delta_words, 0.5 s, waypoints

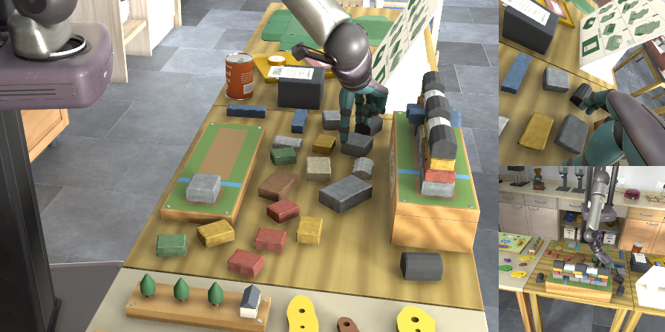R 210 571 1160, 0 100 0, 52 0 86, 81, tips 15 -1 124, 24 95 125, 7 95 125, -10 40 66, -22 39 60. Base. Camera 627, 0 49 87, 100 0 0

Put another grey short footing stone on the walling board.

R right 9 down 2 away 5 ccw 1 close 1i500500500m500500500r500500500l500500500
